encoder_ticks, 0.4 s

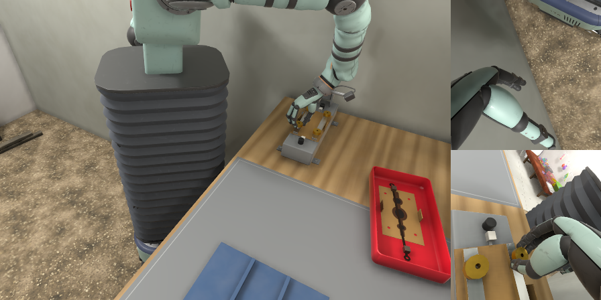R joints 92 35 -128 81 -61 77 10, 376 -190 843, 0 0 -100, -100 -1 0, 17, tips 13 25 104, 20 53 105, 5 54 105. L joints -29 10 0 51 0 -31 0, -102 383 500, -68 30 -67, -70 0 71, 81, tips 13 10 103, 18 -89 104, 3 -89 105. Torso joints 309. Base. Camera -2 -906 1366, 15 75 -64, 98 -17 3
3098,2449,588,2975,1351,2924,2164,17,13,25,104,20,53,105,5,54,105,1722,2159,2053,2632,2049,1699,2043,81,13,10,103,18,-89,104,3,-89,105,309,0,0,2048

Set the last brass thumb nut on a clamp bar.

3088,2462,596,2974,1369,2910,2196,3,13,36,101,19,47,103,5,47,103,1722,2159,2053,2632,2049,1699,2044,81,13,10,103,18,-89,104,3,-89,105,309,0,0,2048
